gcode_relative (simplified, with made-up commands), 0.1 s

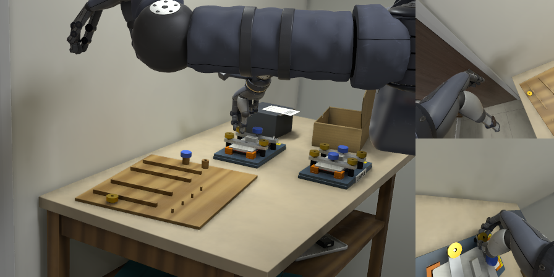R 518 -649 60, 0 0 -100, 56 -83 0, 15, tips 15 30 124, 24 59 125, 5 62 125, -10 41 58, -21 40 53. L 611 -4 357, 0 0 -100, -100 0 0, 96, tips 15 12 123, 21 -106 124, 4 -106 125, -13 -107 122, -28 -104 102. Base. Camera 73 1142 578, 28 -92 -29, -95 -30 6

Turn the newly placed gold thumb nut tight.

T1 G91 G1 X-0.3 Y-0.2 Z0.0 A0.0 B0.0 C-4.0 S0.5
T1 M100 (ring) 0.1 0.5 -1.2
